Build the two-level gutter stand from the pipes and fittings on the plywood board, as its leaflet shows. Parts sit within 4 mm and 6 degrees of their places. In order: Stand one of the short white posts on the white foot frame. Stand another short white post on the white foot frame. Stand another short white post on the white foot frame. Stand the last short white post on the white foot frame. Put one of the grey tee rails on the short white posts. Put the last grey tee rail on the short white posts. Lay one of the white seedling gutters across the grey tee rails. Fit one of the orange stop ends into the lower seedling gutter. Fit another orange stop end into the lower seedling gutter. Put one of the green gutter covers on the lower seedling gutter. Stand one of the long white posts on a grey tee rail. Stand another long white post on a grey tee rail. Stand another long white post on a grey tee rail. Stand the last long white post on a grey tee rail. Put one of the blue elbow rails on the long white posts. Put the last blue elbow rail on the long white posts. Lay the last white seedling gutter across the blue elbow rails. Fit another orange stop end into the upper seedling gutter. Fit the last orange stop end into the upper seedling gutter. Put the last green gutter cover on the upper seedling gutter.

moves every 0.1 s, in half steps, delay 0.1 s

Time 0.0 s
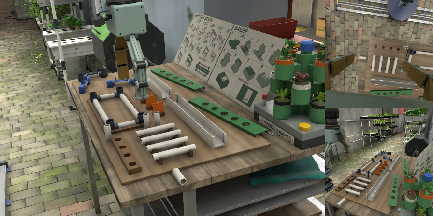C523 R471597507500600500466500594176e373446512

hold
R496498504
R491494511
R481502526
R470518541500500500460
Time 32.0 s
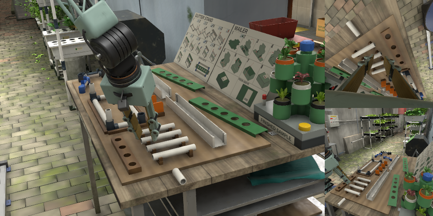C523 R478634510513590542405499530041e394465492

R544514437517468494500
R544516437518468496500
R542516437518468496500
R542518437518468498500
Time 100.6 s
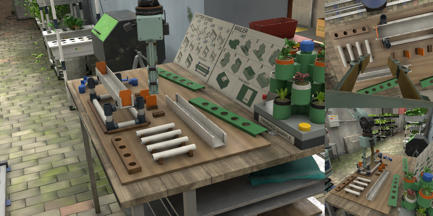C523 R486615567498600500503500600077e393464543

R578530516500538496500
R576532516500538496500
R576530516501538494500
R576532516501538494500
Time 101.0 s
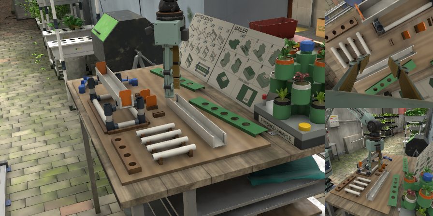C523 R502621570498600499531501595077e405478546

R576532516502538496500
R576532516500538496500
R576534516500538496500
R574534516502538496500
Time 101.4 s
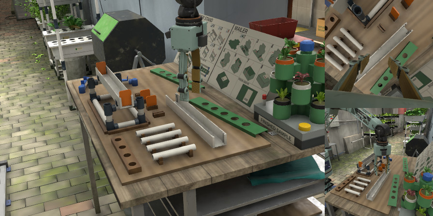C523 R518627574498600500556502583077e416493549

R576536514502538496500
R574534514499536494500
R572536515499536494500
R566536515502530496500
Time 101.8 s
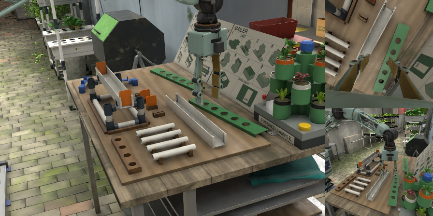C523 R533634577498600499577502564077e426513551

R562536512502520496500
R547530509502512496500
R529522507
R514512503
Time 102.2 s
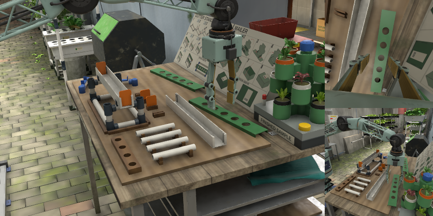C523 R545641580498600500586502550077e434534553

R506504501
hold
hold
hold
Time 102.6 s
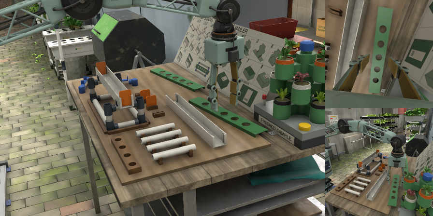C523 R547643581499600500587500550077e435537553

hold
hold
R500510500
R500522500
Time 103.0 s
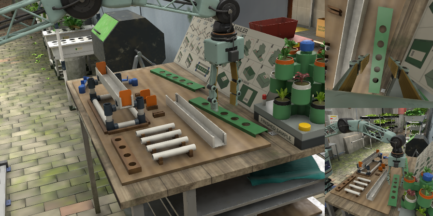C523 R547643581500600500587500550077e435536553

R502534500
R500534498
R500528498
R500518500
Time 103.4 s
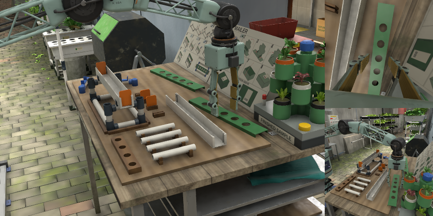C523 R547648580500600500587500550077e435539553

hold
hold
R500498500500500500475
hold
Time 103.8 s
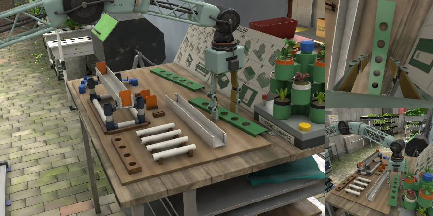C523 R547651580500600500587500550077e436540553

hold
hold
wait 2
R500498500500500500493
R500486500
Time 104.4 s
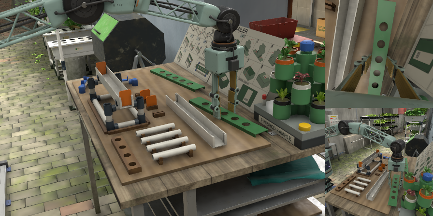C523 R547651580500600500587500550057e436540553

R496470500
R480446504
R463430510
R443424516
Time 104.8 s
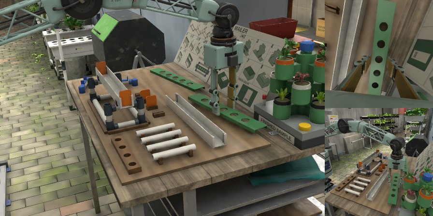C523 R546645581500600501587500550057e434534553

R430432519498502500500
R416442523498504502500
R406442526498506504500
R402446526498506504500
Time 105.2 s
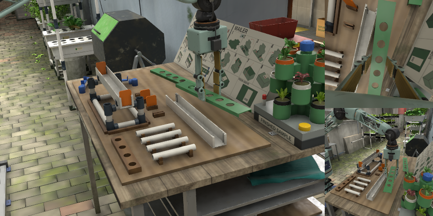C523 R532631585502600500587498549057e423508555

R400452527501506506500
R396456527501506506500
R396460527501506506500
R396462529499506506500
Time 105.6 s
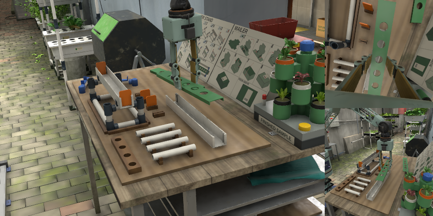C523 R511621590502600500590498544057e408485557

R396464529499506506500
R394468529499506506500
R394468529500506504500
R394472529500506504500
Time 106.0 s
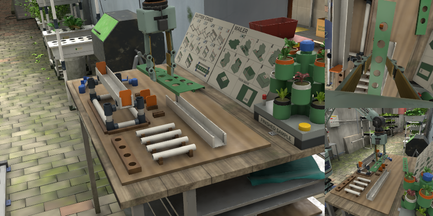C523 R488614595502600500591498540057e392468559

R394472529501506506500
R394476529499506506500
R392480529499506506500
R396484529
